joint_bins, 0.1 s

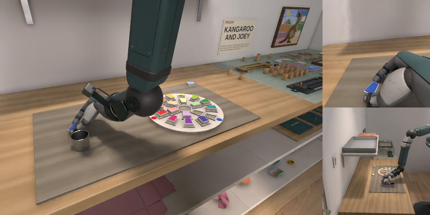R joints -27 89 82 -49 60, 609 318 23, 24 70 -67, 96 -29 3, 15, tips 15 26 125, 15 70 125, 6 43 74. Torso joints 860. Base. Camera 134 352 318, 74 -46 -48, -51 -86 4

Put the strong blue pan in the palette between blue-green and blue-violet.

129 128 128 128 128 0 128 128 128 128 127 128 128 128 126 128 128 128 128
